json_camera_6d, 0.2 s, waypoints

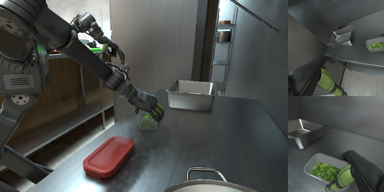R 20 71 704, 10 68 72, 98 6 -20, 86, tips 15 -4 125, 21 100 126, 4 94 125, -12 93 122, -28 93 108. L -169 -175 886, -1 96 30, -92 10 -37, 96, tips 15 12 123, 23 -106 124, 6 -106 125, -10 -40 67, -21 -39 60. Camera 1235, 1 -96 -30
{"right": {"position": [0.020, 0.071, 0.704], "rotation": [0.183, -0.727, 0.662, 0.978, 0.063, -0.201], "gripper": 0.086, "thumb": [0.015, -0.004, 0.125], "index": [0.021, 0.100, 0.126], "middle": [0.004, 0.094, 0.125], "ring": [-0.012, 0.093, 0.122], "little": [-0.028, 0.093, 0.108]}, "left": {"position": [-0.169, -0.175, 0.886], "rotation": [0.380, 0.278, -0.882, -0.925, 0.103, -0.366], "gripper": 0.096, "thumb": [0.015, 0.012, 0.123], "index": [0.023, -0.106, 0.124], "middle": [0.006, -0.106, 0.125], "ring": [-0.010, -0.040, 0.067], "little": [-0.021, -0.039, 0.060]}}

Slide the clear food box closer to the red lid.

{"right": {"position": [0.007, 0.068, 0.716], "rotation": [0.060, -0.732, 0.679, 0.998, 0.026, -0.060], "gripper": 0.071, "thumb": [0.015, 0.007, 0.126], "index": [0.021, 0.097, 0.127], "middle": [0.005, 0.088, 0.125], "ring": [-0.012, 0.092, 0.122], "little": [-0.028, 0.094, 0.108]}, "left": {"position": [-0.168, -0.176, 0.886], "rotation": [0.380, 0.277, -0.882, -0.925, 0.104, -0.366], "gripper": 0.096, "thumb": [0.015, 0.012, 0.123], "index": [0.023, -0.106, 0.124], "middle": [0.005, -0.106, 0.125], "ring": [-0.010, -0.040, 0.066], "little": [-0.021, -0.039, 0.060]}}
